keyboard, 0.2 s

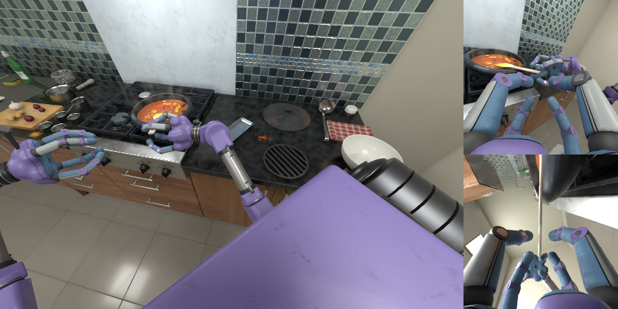R -314 439 496, -97 14 19, -9 50 -86, 52, tips 0 -35 179, 36 0 178, 0 36 178, -34 0 178. L -449 391 373, 77 13 62, 38 -88 -29, 50, tips 0 35 179, 34 0 179, 0 -34 179, -34 0 179. Camera 604, 0 76 66, 100 0 0

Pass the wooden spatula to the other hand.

R> x1 L> x1
